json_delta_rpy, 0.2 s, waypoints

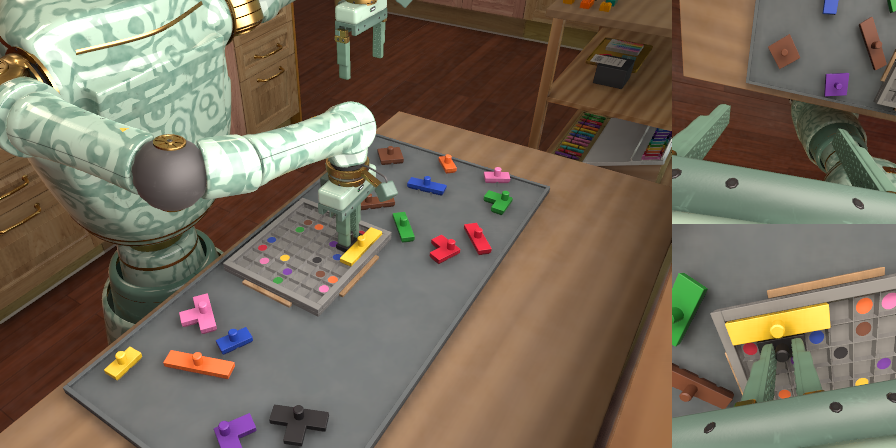R 476 69 842, -1 0 -100, 5 -100 0, 18. L 321 351 1022, 0 0 -100, 0 -100 0, 110. Base. Camera 929 -578 1491, -47 63 -62, 82 57 -3

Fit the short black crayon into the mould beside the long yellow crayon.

{"right": {"position": {"x": 0.3, "y": -0.5, "z": 13.0}}, "left": {"position": {"x": 0.1, "y": 0.0, "z": 0.0}}, "base": {"forward": 0.0, "left": -0.1, "turn_left": 0.0}}
